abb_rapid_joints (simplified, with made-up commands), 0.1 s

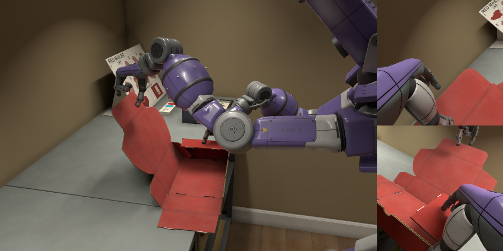R joints 68 29 -32 117 49 -71 22, 529 -20 879, 6 37 -93, 82 51 25, 58, tips 15 -3 124, 15 97 125, 6 44 74, -10 40 66. L joints 110 14 -31 62 29 -77 14, 766 141 1053, 28 -3 -96, -95 11 -28, 39, tips 15 -10 124, 15 -84 126, 6 -44 75, -10 -40 66. Torso joints 328. Base. Camera 152 1011 1385, 40 -84 -37, -90 -43 0
T_ROB_R: MoveAbsJ [68.5,29.2,-31.8,117.0,49.3,-71.2,22.2], v10, fine, tool0;
T_ROB_R: g_MoveTo 58.4;
T_ROB_R: Set_thumb [15.1,-3.3,124.2];
T_ROB_R: Set_index [15.2,96.6,125.5];
T_ROB_R: Set_middle [6.2,43.6,73.9];
T_ROB_R: Set_ring [-9.9,39.9,66.1];
T_ROB_L: MoveAbsJ [110.4,14.1,-30.6,62.2,29.3,-76.7,14.1], v10, fine, tool0;
T_ROB_L: g_MoveTo 39.3;
T_ROB_L: Set_thumb [15.0,-9.8,124.3];
T_ROB_L: Set_index [15.0,-84.5,125.6];
T_ROB_L: Set_middle [6.1,-43.7,74.7];
T_ROB_L: Set_ring [-10.1,-40.3,66.5];
Set_torso [327.9];
Set_base [0.0,0.0,0.0];

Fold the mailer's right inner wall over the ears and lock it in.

T_ROB_R: MoveAbsJ [68.5,29.1,-32.0,116.8,49.4,-71.5,22.2], v20, fine, tool0;
T_ROB_R: g_MoveTo 57.4;
T_ROB_R: Set_thumb [15.1,-3.2,124.2];
T_ROB_R: Set_index [14.9,94.6,125.7];
T_ROB_R: Set_middle [6.2,43.6,74.1];
T_ROB_R: Set_ring [-9.9,40.2,65.7];
T_ROB_L: MoveAbsJ [106.6,15.2,-30.6,66.8,28.1,-76.0,15.9], v200, fine, tool0;
T_ROB_L: Set_index [14.8,-84.5,125.6];
T_ROB_L: Set_middle [6.4,-43.7,74.3];
T_ROB_L: Set_ring [-9.8,-40.3,66.1];
Set_base [0.1,0.0,0.0];
